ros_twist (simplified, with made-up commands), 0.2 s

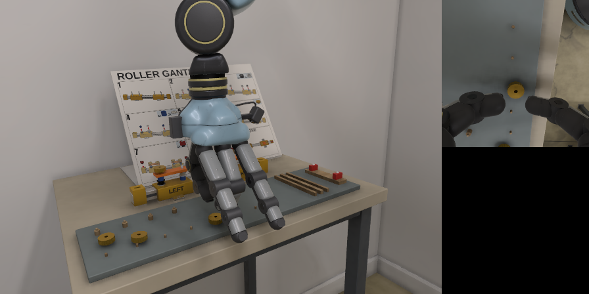R 723 -217 48, 0 1 -100, -63 78 1, 23, tips 0 -24 158, 30 125 157, 0 22 160, -30 125 157. Camera 618 261 272, 18 -95 -26, -98 -17 -5

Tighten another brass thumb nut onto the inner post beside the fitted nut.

twist: {linear: {x: -0.002, y: 0.004, z: -0.013}, angular: {x: -0.02, y: -0.01, z: 0.09}}
gripper: {position: 0.023}
thumb: {thumb_x: 0.000, thumb_y: 0.000, thumb_z: 0.000}
index: {index_x: 0.000, index_y: 0.000, index_z: 0.000}
middle: {middle_x: 0.000, middle_y: 0.000, middle_z: 0.000}
ring: {ring_x: 0.000, ring_y: 0.000, ring_z: 0.000}
